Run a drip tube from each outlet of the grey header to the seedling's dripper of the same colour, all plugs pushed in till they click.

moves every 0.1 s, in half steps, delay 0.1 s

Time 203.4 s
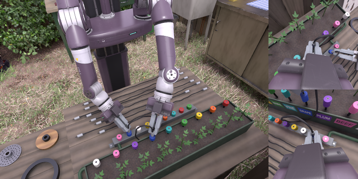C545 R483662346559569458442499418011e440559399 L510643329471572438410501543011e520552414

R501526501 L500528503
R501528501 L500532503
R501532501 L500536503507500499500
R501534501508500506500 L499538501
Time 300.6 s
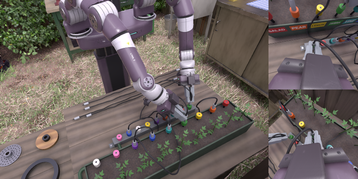C545 R543643347569570481474500404011e470555396 L561658380505573432400500492011e543552442

hold
hold
hold
hold
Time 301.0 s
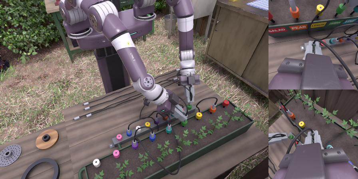C545 R543643347569570481474500404011e470555396 L561658380505573432400500492011e543552442

R497500500 L499500501
R497502500 L499502501
R499506501 L499504501
R499508501 L499508501
R499512501 L499512501
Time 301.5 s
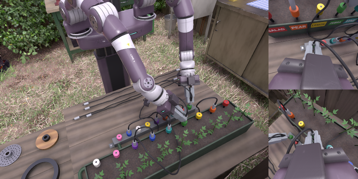C545 R543645347569570481474500404011e470557396 L561660380505573432400499492011e543554442

R499516501 L499514501
R499522501501500501500 L499520501
R499528501 L499526501
R499534501 L499530501506500500500
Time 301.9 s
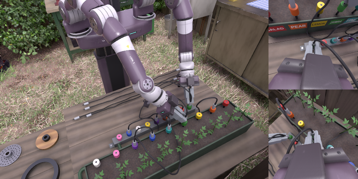C545 R543646347570568481474500404011e470559396 L561661380506571430400500492011e543556441

R499540501503500506500 L499534501
R499542501 L499536501
R499536501 L499536501
R499536501
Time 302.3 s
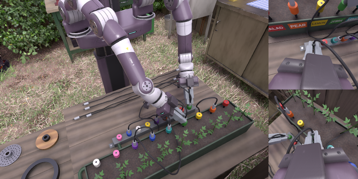C545 R543647347571568480474499404011e470561395 L561662380506570429400501492011e544558441

hold
hold
L499530501
R499528501 L499522501
R499518501504500507500 L499514501
